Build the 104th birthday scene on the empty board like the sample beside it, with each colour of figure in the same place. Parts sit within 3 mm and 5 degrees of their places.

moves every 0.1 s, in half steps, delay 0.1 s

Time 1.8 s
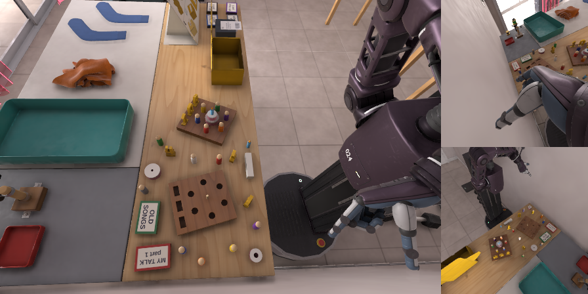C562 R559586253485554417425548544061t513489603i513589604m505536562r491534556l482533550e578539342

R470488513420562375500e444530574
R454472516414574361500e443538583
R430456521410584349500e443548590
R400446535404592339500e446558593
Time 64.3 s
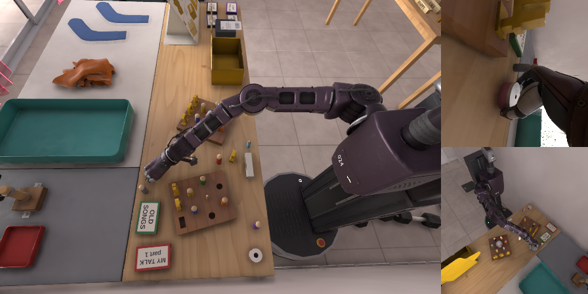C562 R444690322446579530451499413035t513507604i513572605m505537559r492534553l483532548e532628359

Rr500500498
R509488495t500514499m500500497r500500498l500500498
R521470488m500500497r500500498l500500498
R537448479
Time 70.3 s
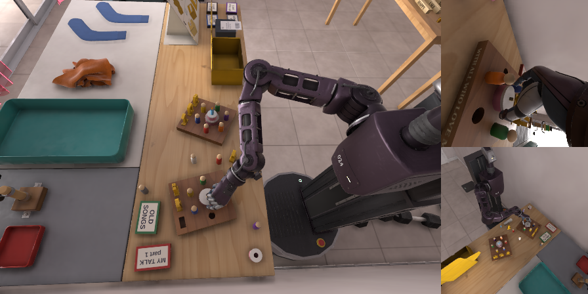C562 R501679296443581516472499404037t512505605i512573605m505536561r492534554l482533549e535618374

R535474480486534465500i500495500
R532480483483534465500t500501500i500496500
R532482483481534466500t500502500
R530482484480534468500i501496499
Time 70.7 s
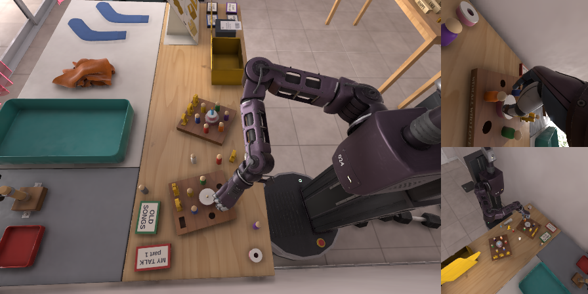C562 R509673292467593517452499412024t512514605i512564605m505537562r492534555l482532550e534614370

R530482484479532470500t501507499i501492499m500500499r500500499l500501499
R525484486482528476500t500501500i500501500m500500501r500500501l500501500
R518488491485520484500m500500501r500500501
R511494494491512492500m500500501
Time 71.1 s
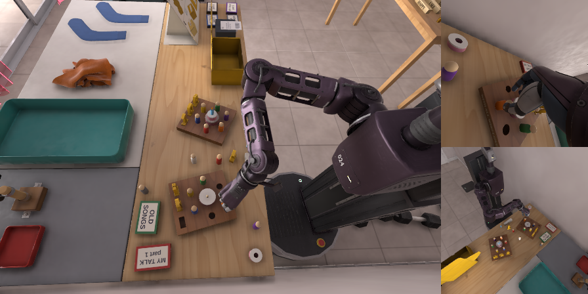C562 R516670289491599507432500427019t513517604i513561605m505537562r492534555l482533550e534616370

Rt500499500i500501500l500499500
hold
hold
Rr500500499
R502494499e500488497
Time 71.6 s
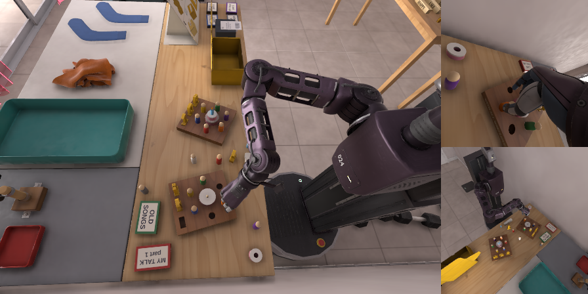C562 R517670288494600505429499429022t512516605i513563605m505537563r492534556l482533550e534616370

R502482499e500476497
R503468498e500466500
R503456498e500458500
R502448499e500452503
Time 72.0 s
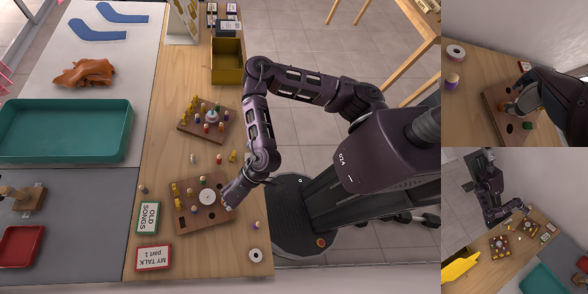C562 R517665288494600505430499429022t512516605i513563605m505537563r492534555l482532550e534610370

R502442499e501448502
R500450497e500454500
R503456498e500458500
R502460499e500460500
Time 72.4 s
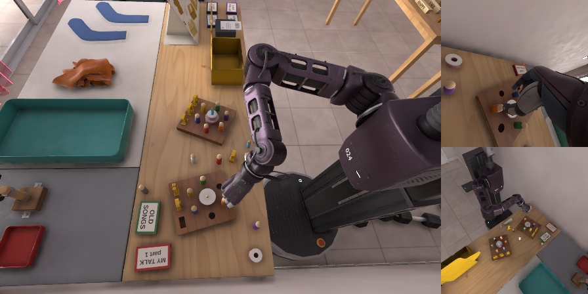C562 R517656288494600505430499429022t512516605i513563605m505537563r492534555l482532550e534602370

R502462499e500462500
R502458499e500460500
R503460498e500460500
R503460498e500460500
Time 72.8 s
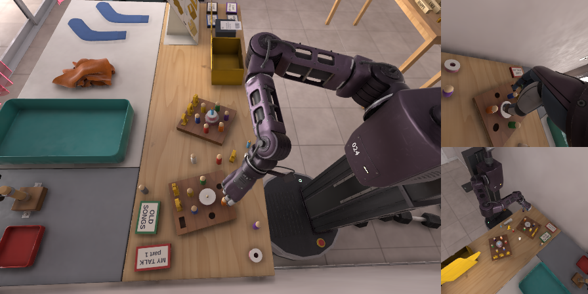C562 R517646288494600505430499429022t512516605i513563605m505537563r492534555l482532550e534592370

R502462499e500462500
R500460497e500458503
R502458499e500458500
R503456498e500456500
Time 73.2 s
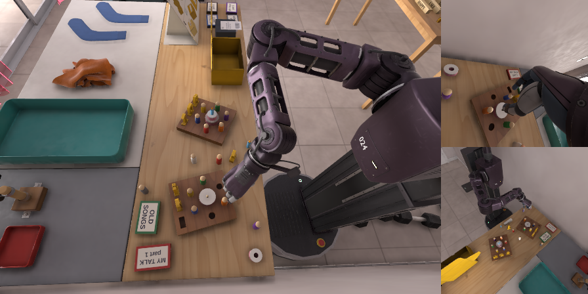C562 R517640288494600505430499429022t512516605i513563605m505537563r492534555l482532550e534586370

R503456498e500458500
R503460498e500460500
R500464497e500462503
R500468497e498464501
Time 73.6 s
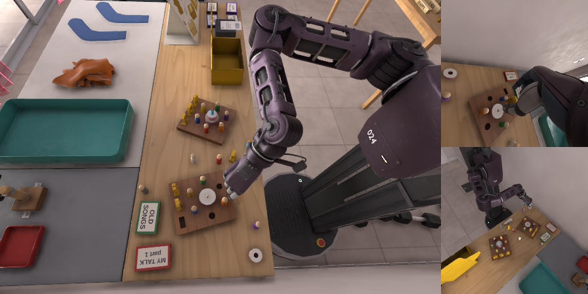C562 R517630288494600505430499429022t512516605i513563605m505537563r492534555l482532550e534576370

R502476499e500474500
R503490498e500488500
Re500498500
hold
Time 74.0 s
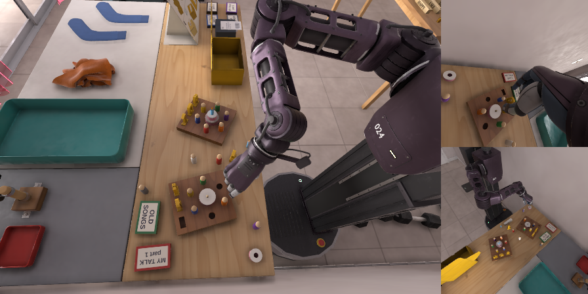C562 R517627288494600505430499429022t512516605i513563605m505537563r492534555l482532550e534572370

hold
hold
R510516497495506494500
R519538495487514487500
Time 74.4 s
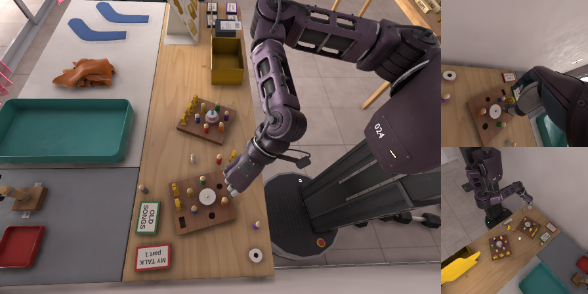C562 R517627288494600505430499429022t512516605i513563605m505537563r492534555l482532550e534572370

R531566494478524482500
R538582493474532480500
R545594493470534478500
R545596493467536477500
